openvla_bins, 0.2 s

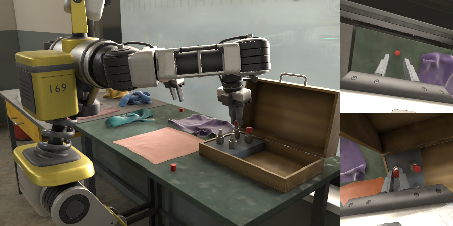R 232 29 1123, 18 90 40, 61 22 -77, 16. L 40 -72 1583, 25 85 46, 62 22 -75, 40. Base. Camera 1207, -1 -96 -28

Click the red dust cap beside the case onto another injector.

128 130 128 128 128 128 0 128 128 128 128 128 128 92 128 128 128
